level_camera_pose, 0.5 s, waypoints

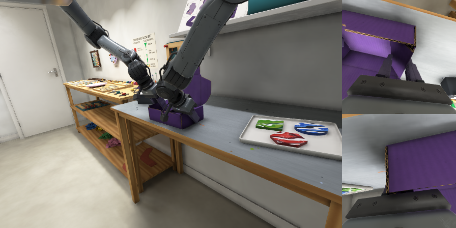R 75 260 709, 47 77 43, -68 0 73, 14. L -68 232 846, 41 88 24, -65 9 75, 37. Base. Camera 1083, -3 31 95, 100 9 0
R519565427547577543432500573014 L483558462541588524435509575037 B500500500

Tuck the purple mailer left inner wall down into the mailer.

R519567427548576545431500573011 L484564463547576546431499572037
